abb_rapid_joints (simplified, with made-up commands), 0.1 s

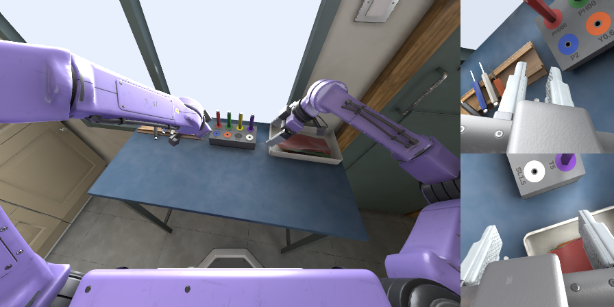R joints 89 57 102 104 -55 -86 -1, 545 -164 109, 23 44 -87, 94 -32 9, 93. L joints 158 0 23 114 -75 -22 39, 573 102 119, 68 -4 -74, -64 -53 -56, 26. Torso joints 609. Base. Head 0 52. Camera 125 0 518, 62 0 -79, 0 -100 0
T_ROB_R: MoveAbsJ [88.5,57.2,102.4,104.1,-55.3,-86.0,-1.2], v10, fine, tool0;
T_ROB_R: g_MoveTo 92.7;
T_ROB_L: MoveAbsJ [158.4,0.0,23.1,114.3,-75.3,-21.8,38.5], v10, fine, tool0;
T_ROB_L: g_MoveTo 25.9;
Set_torso [608.7];
Set_base [0.0,0.0,0.0];
Set_head [0.0,52.0];

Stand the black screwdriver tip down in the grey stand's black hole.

T_ROB_R: MoveAbsJ [88.5,57.3,102.4,104.1,-55.3,-86.0,-1.2], v10, fine, tool0;
T_ROB_L: MoveAbsJ [159.2,0.5,20.3,116.4,-81.9,-20.7,33.0], v150, fine, tool0;
Set_head [-0.2,52.1];
